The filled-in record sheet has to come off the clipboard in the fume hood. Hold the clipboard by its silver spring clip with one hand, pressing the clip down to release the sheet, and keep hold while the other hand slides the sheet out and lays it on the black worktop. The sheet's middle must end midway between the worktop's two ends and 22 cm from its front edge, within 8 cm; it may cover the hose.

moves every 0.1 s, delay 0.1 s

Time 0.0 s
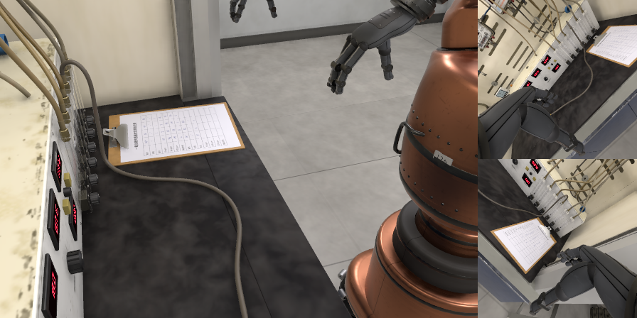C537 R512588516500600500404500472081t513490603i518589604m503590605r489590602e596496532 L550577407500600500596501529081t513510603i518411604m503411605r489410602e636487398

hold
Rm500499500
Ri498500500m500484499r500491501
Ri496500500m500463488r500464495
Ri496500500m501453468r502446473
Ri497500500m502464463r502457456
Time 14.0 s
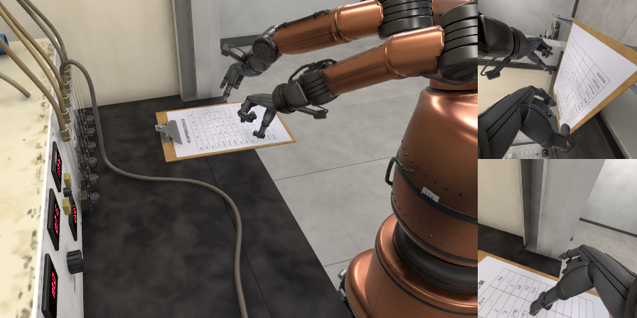C537 R491636509448584487492511599061t513489603i512589604m505537563r492534556e578565451 L506635461448584483552516416026t513487591i513433593m505463563r491466555e586559399

Lt501521509i501481507
Lt500516503i501489502
Lt499508500i501496500
Lt498503499
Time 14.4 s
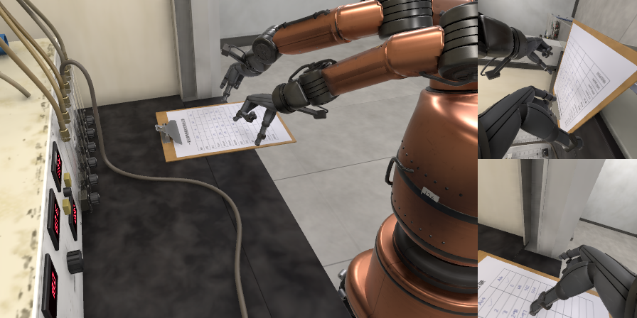C537 R491636509448584487492511599061t513489603i512589604m505537563r492534556e578565451 L506635461448584483552516416057t514507604i513412604m505463563r491466555e586559399

hold
R499499499t500507502i500495502 L500499501501500500500t500491501i500505501
R495496495501498501500t500514502i500488502 L501498503504502499500t500486501i500511501
R489493489502496501500t500512501 L503498504507504498500t500488501i500512501
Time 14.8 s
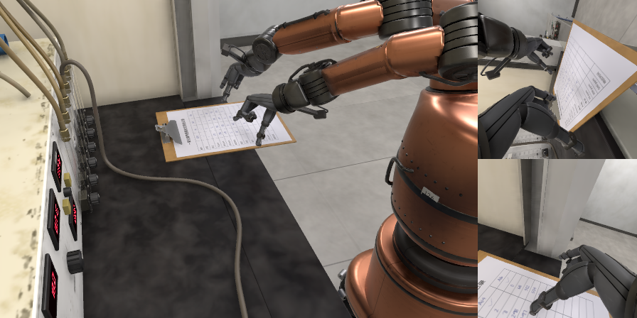C537 R491636508448584487492511599059t512491604i512588604m505537563r492534556e578565451 L506635461448584483552516416059t513509603i513413604m505463563r491466555e586560399

R483490483503494502500t500508500i500488500 L504498507511506496500i500513500
R477488478504492502500i500490500 L505498509514508495500t500497499i500512500
R474487475505491503500t500503499i500490500 L504497510516509495500t500497498i500505500
R473487474505491503500t500503498i500489500e500516495 L504497510516509495500t500492499i500504500
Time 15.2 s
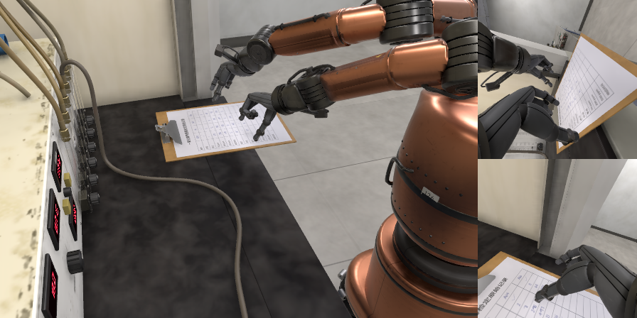C537 R483632500447584486482505598037t513504606i513571606m505537563r492534556e578569449 L508635465452588504545528415036t513496605i513431605m505463563r491466555e587566392

R473490474506490503500t500507499i500489500 L505497510516508496500t500493500i500509499m500500499
R474494475505490503500t500509500i500489500 L505497510516508496500t500497500i500502500m501500500
R474498475505491503500t500510500i500493500 L504498510516509495500t500493500i500507500e498518496
R474500475505491503500t500511500i500495500 L504498510516509495500t500499500i500497500e497514501
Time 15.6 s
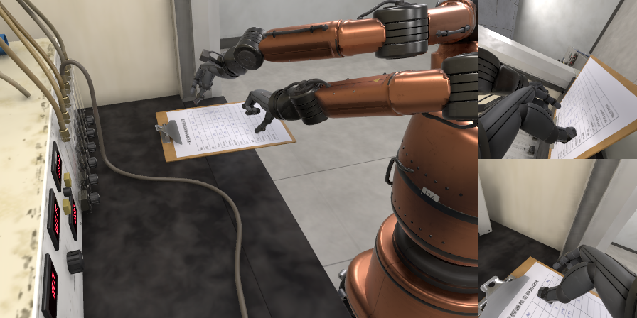C537 R471628489445582485468497595023t513511605i513558606m505537563r492534556e576576448 L510633470460587530537545419027t513489605i513436605m505463562r491466555e586574388

R474503476505491503500t500511500 L504498510516509495500i500497500e496516503
R476503477504491503500t500507498i501491497m500500499r500500499 L504498510516508495500m499500500e496519503
R480503481503492502500t500503500i500500499m499500500r499500500 L504499508513507496500
R485502486503494502500t500501500i500502500m499500500 L503499506509505498500
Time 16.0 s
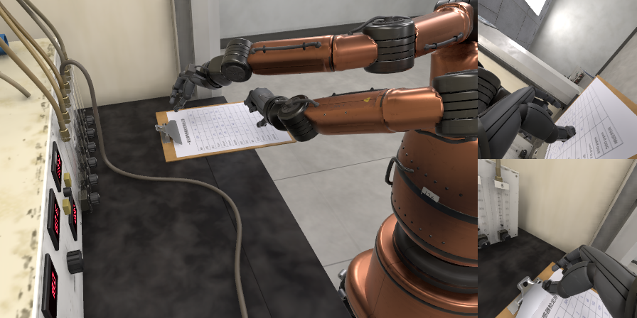C537 R462629480445582484458489590010t513522604i513553605m505537562r492534555e574582451 L512633475471581551532559426027t513488605i513434605m506463562r491466555e585579389

R492501492m500500501 L502499503505503499500
Rt500501500
Rr501500500
hold
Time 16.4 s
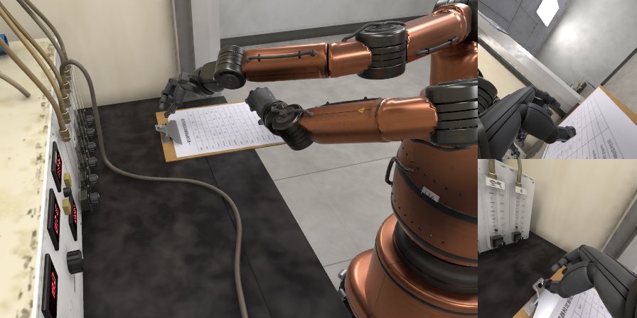C537 R457630476444581483454486587010t513523604i513555605m505537563r491534556e572585453 L512632476475576560529565429027t513488605i513433605m505463562r491466555e585582390

L500500501
Rm500500499
hold
R500498501
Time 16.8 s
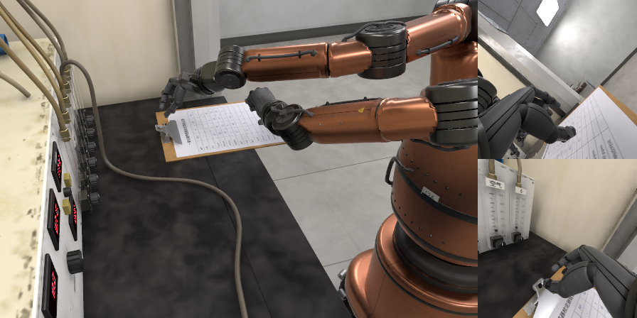C537 R457630476444581483454486587010t513523604i513555605m505537562r492534556e572585453 L512632477475576560529564429027t513488605i513433605m505463562r491466555e585582390

hold
hold
hold
R499505499 L500503499
R497511498 L500506499
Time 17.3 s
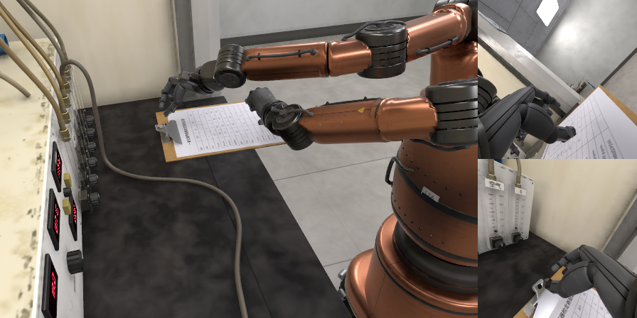C537 R457629476444581483454486587010t513523604i513555605m505537562r492534556e572585453 L512632477475576559529564429027t513488605i513433605m505463562r491466555e585582390

R495516497 L499507499
R494516497 L499506499
R495514498 L500505499
R496510499 L500505499500499500500
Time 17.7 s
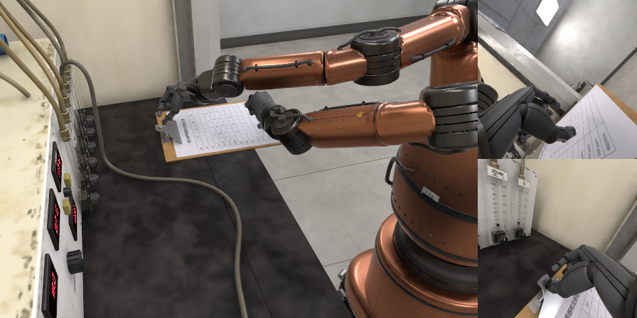C537 R455635475444581483454486587010t513523604i513555605m505537562r492534556e570590455 L512635476475576560529564429027t513488605i513433605m505463562r491466555e584584390

R497508499 L500505499
R498507499 L500505500
R499506500 L500504500
R499507500 L500504500
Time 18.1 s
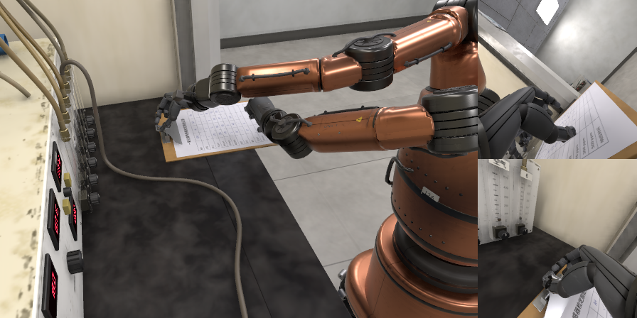C537 R454639474444581483453486587009t513524604i513555605m505537562r492534556e568593457 L512637476475576559530564430027t513488605i513433605m505463562r491466555e584586390

R498509500 L500504500
R498512501 L499504500
R498514501t498498501 L499504500
R498515501t498497501 L499505500
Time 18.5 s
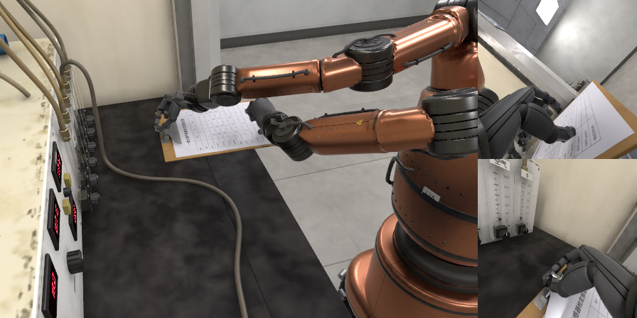C537 R454640474444581483453486587008t514526604i513555605m505537562r492534556e568594458 L512639476475576559530565430027t513488605i513433605m505463562r491466555e584587390

Rt497496501
Rt496495502
Rt494494502
R498511501t493493502 L498501501
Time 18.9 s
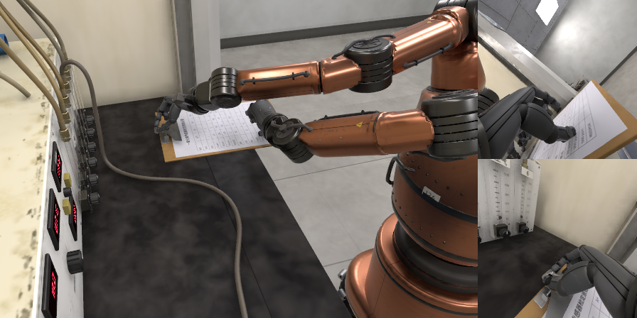C537 R454641474444581482453486587006t516527603i513555605m505537562r492534556e568595458 L512640476475576559530565430027t513488605i513433605m505463562r491466555e584588390

Rt492492502
Rt491491501
hold
Rt490490501
